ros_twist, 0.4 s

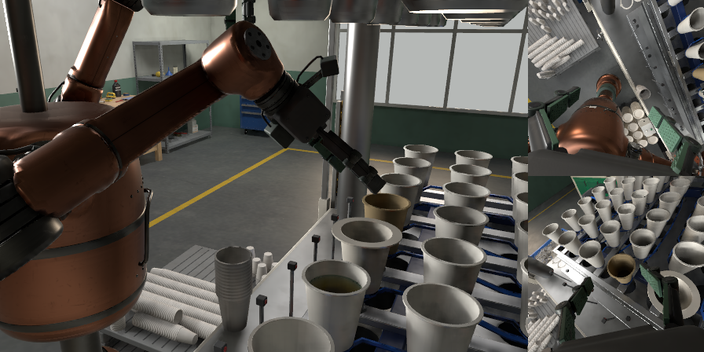R 511 -453 235, 72 1 -69, 1 -100 0, 102. L 431 -33 437, 0 0 -100, 0 -100 0, 138. Camera 159 -1054 455, 29 90 -32, 95 -31 0

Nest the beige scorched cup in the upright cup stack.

right_twist: {linear: {x: 0.018, y: -0.017, z: 0.003}, angular: {x: 0.01, y: -0.01, z: 0.02}}
right_gripper: {position: 0.102}
left_twist: {linear: {x: 0.000, y: 0.000, z: 0.000}, angular: {x: 0.00, y: 0.00, z: 0.00}}
left_gripper: {position: 0.138}
